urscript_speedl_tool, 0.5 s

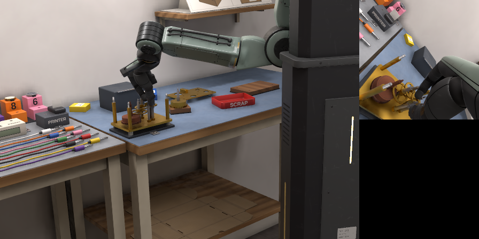R -113 409 1599, 22 93 29, -52 -14 84, 7, tips 20 38 149, 21 74 150, 8 53 90, -13 49 80. Base. Camera 510, -1 29 96, 100 4 0

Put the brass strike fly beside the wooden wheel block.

speedl(in_tool([0.004, -0.002, 0.011, 0.00, 0.00, 0.00]), a=5)
rq_move(240)
set_thumb([0.000, 0.000, 0.000])
set_index([0.000, 0.000, 0.000])
set_middle([0.000, 0.000, 0.000])
set_ring([0.000, 0.000, 0.000])
set_base([0.000, 0.000, 0.000])
